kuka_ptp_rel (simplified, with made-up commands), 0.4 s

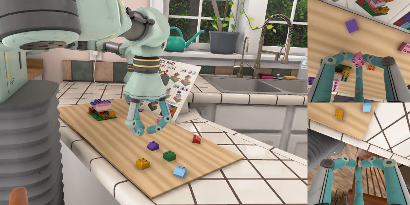R joints 117 51 -112 112 -106 100 -81, 451 -269 194, 0 0 -100, 30 -96 0, 12, tips 0 -14 133, 12 7 133, -12 7 133. L joints 91 57 -98 93 -120 99 -12, 512 375 82, 1 0 -100, 95 -30 1, 28, tips 0 19 144, 21 -10 145, -21 -11 145. Torso joints 351. Base. Camera 345 -838 442, 21 94 -28, 98 -20 5

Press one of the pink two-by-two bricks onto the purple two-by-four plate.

R: PTP_REL {A1 -0.06, A2 -0.07, A3 -0.02, A4 -0.16, A5 0.02, A6 -0.02, A7 -0.09}
R: GRIP(12.4)
L: PTP_REL {A1 6.94, A2 11.34, A3 -2.96, A4 17.59, A5 -1.17, A6 4.51, A7 -21.93}
L: GRIP(13.0)
L: SET_index({index_x -1.1, index_y -1.0, index_z 0.9})
